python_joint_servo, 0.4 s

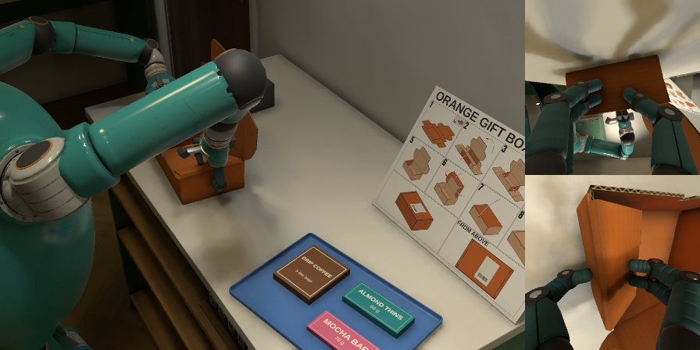R joints 118 48 -124 108 115 -22 -13, 444 -37 54, 9 42 -90, 23 87 43, 44, tips 0 -34 130, 12 27 130, -12 27 130. L joints 73 58 -81 61 -24 77 -32, 502 189 53, -22 -83 -51, 91 -37 21, 29, tips 0 24 145, 12 -23 147, -12 -23 147. Torso joints 478. Base. Camera -221 -1065 947, 50 63 -60, 77 -63 -1
right.servo_j([2.056, 0.835, -2.156, 1.893, 2.003, -0.377, -0.233])
right.gripper.move(0.044)
right.move_thumb(0.000, -0.034, 0.130)
right.move_index(0.012, 0.027, 0.130)
right.move_middle(-0.012, 0.027, 0.130)
left.servo_j([1.281, 1.009, -1.408, 1.058, -0.425, 1.340, -0.558])
left.gripper.move(0.029)
left.move_thumb(0.000, 0.024, 0.145)
left.move_index(0.012, -0.023, 0.147)
left.move_middle(-0.012, -0.023, 0.147)
torso.move(0.478)
base.move(0.000, 0.000, 0.000)

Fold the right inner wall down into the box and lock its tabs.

right.servo_j([2.200, 0.560, -2.287, 1.847, 1.800, -0.495, 0.149])
right.gripper.move(0.033)
right.move_thumb(0.000, -0.026, 0.128)
right.move_index(0.012, 0.021, 0.129)
right.move_middle(-0.012, 0.021, 0.128)
left.servo_j([1.281, 1.007, -1.409, 1.057, -0.425, 1.340, -0.559])
left.gripper.move(0.030)
left.move_thumb(0.000, 0.024, 0.146)
